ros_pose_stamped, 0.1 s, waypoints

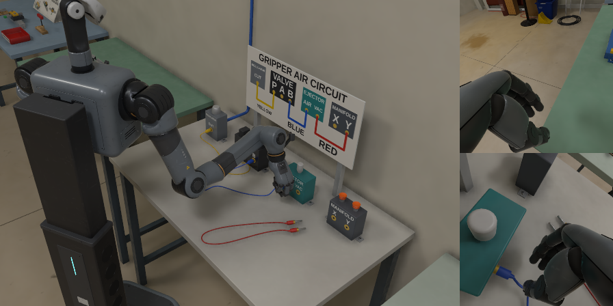R 388 -539 927, 27 28 -92, -53 -76 -38, 27, tips 17 25 123, 25 68 124, 6 69 124, -13 40 67. L 471 354 1039, 40 2 -91, 36 -92 13, 26, tips 17 -26 123, 25 -68 125, 6 -69 124, -13 -40 67. Base. Camera -957 -919 2059, 75 33 -58, 40 -91 1
right_pose: {position: {x: 0.3875, y: -0.5389, z: 0.9274}, orientation: {x: -0.933, y: 0.302, z: -0.087, w: 0.176}}
right_gripper: {position: 0.0267}
right_thumb: {thumb_x: 0.0170, thumb_y: 0.0255, thumb_z: 0.1232}
right_index: {index_x: 0.0255, index_y: 0.0685, index_z: 0.1244}
right_middle: {middle_x: 0.0056, middle_y: 0.0689, middle_z: 0.1242}
right_ring: {ring_x: -0.0131, ring_y: 0.0400, ring_z: 0.0668}
left_pose: {position: {x: 0.4713, y: 0.3541, z: 1.0390}, orientation: {x: 0.959, y: 0.192, z: 0.205, w: 0.029}}
left_gripper: {position: 0.0261}
left_thumb: {thumb_x: 0.0170, thumb_y: -0.0256, thumb_z: 0.1234}
left_index: {index_x: 0.0254, index_y: -0.0677, index_z: 0.1248}
left_middle: {middle_x: 0.0056, middle_y: -0.0687, middle_z: 0.1242}
left_ring: {ring_x: -0.0131, ring_y: -0.0402, ring_z: 0.0668}
base: {forward: 0.0000, left: 0.0000, turn_left: 0.000}

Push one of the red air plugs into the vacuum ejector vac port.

right_pose: {position: {x: 0.3445, y: -0.5543, z: 0.9377}, orientation: {x: -0.928, y: 0.342, z: -0.105, w: 0.100}}
right_gripper: {position: 0.0270}
right_thumb: {thumb_x: 0.0169, thumb_y: 0.0254, thumb_z: 0.1232}
right_index: {index_x: 0.0258, index_y: 0.0686, index_z: 0.1244}
right_middle: {middle_x: 0.0056, middle_y: 0.0687, middle_z: 0.1242}
right_ring: {ring_x: -0.0133, ring_y: 0.0400, ring_z: 0.0670}
left_pose: {position: {x: 0.4709, y: 0.3546, z: 1.0395}, orientation: {x: 0.960, y: 0.190, z: 0.205, w: 0.028}}
left_gripper: {position: 0.0259}
left_thumb: {thumb_x: 0.0168, thumb_y: -0.0253, thumb_z: 0.1235}
left_index: {index_x: 0.0255, index_y: -0.0684, index_z: 0.1248}
left_ring: {ring_x: -0.0133, ring_y: -0.0402, ring_z: 0.0669}
